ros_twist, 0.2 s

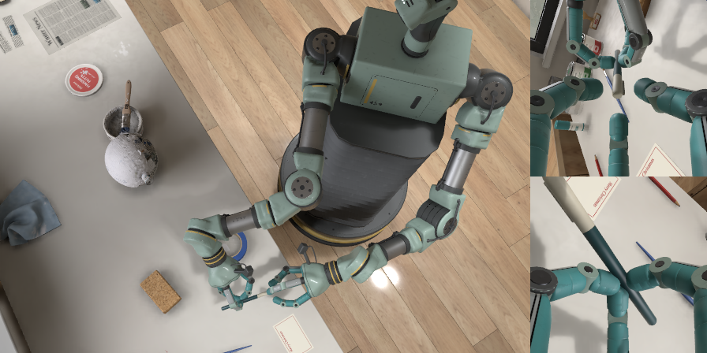R 680 -268 90, 51 57 -64, 77 -64 5, 4, tips 0 -8 132, 14 8 132, -6 2 132. L 636 -189 132, 45 -82 -35, -84 -27 -46, 32, tips 0 24 147, 21 -12 146, -21 -12 146. Camera 830 -220 1493, -35 -5 -94, -24 97 4

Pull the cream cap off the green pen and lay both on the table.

right_twist: {linear: {x: 0.001, y: -0.001, z: -0.001}, angular: {x: 0.00, y: 0.00, z: 0.00}}
right_gripper: {position: 0.000}
right_thumb: {thumb_x: 0.000, thumb_y: 0.000, thumb_z: 0.000}
right_index: {index_x: 0.000, index_y: 0.000, index_z: 0.000}
right_middle: {middle_x: 0.000, middle_y: 0.000, middle_z: 0.000}
left_twist: {linear: {x: 0.025, y: -0.042, z: -0.017}, angular: {x: 0.00, y: 0.00, z: 0.00}}
left_gripper: {position: 0.032}
left_thumb: {thumb_x: 0.000, thumb_y: 0.000, thumb_z: 0.000}
left_index: {index_x: 0.000, index_y: 0.000, index_z: 0.000}
left_middle: {middle_x: 0.000, middle_y: 0.000, middle_z: 0.000}
